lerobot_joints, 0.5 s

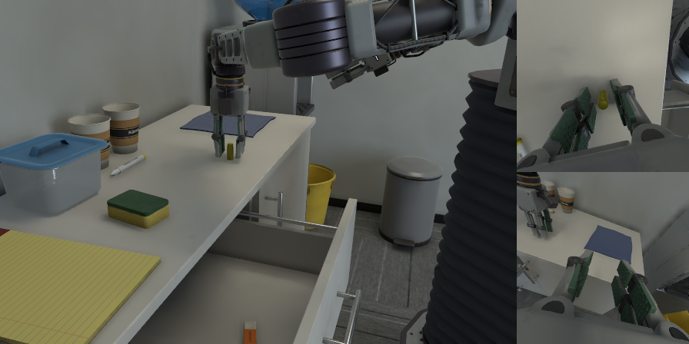R joints 88 14 -101 104 -151 42 -109, 550 234 902, 55 66 -51, 77 -64 0, 44. L joints 24 80 -33 94 81 -81 -26, 495 566 760, 1 -1 -100, -58 -82 0, 36. Torso joints 242. Camera -485 978 1122, 83 -41 -37, -44 -90 2
{"right_j1.pos": 88.5, "right_j2.pos": 14.2, "right_j3.pos": -101.4, "right_j4.pos": 103.9, "right_j5.pos": -150.7, "right_j6.pos": 41.9, "right_j7.pos": -108.7, "right_grip.pos": 39, "left_j1.pos": 24.0, "left_j2.pos": 80.4, "left_j3.pos": -33.4, "left_j4.pos": 94.4, "left_j5.pos": 80.5, "left_j6.pos": -81.2, "left_j7.pos": -25.5, "left_grip.pos": 32, "t1.pos": 241.6}

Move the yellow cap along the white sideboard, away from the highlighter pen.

{"right_j1.pos": 88.5, "right_j2.pos": 14.2, "right_j3.pos": -101.4, "right_j4.pos": 103.9, "right_j5.pos": -150.7, "right_j6.pos": 41.9, "right_j7.pos": -108.7, "right_grip.pos": 39, "left_j1.pos": 24.1, "left_j2.pos": 80.1, "left_j3.pos": -33.3, "left_j4.pos": 94.2, "left_j5.pos": 80.4, "left_j6.pos": -81.4, "left_j7.pos": -25.1, "left_grip.pos": 0, "t1.pos": 241.6}
